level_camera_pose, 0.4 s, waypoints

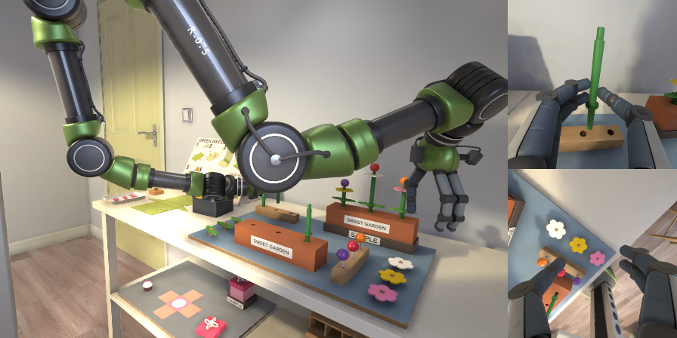R 345 168 537, 0 100 0, 9 0 -100, 79, tips 0 -49 146, 12 47 147, -12 47 147. L 87 204 983, 71 0 71, 71 0 -71, 8, tips 0 15 145, 12 -11 146, -12 -10 147. Camera 1114, 0 16 99, 100 -3 0
R586542384500600500509500400079t500500500i500500500m500500500 L522551496571500571571500429008t500500500i500500500m500500500

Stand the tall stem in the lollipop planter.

L519545457589500546546500411000t500496499i500503499m500503498
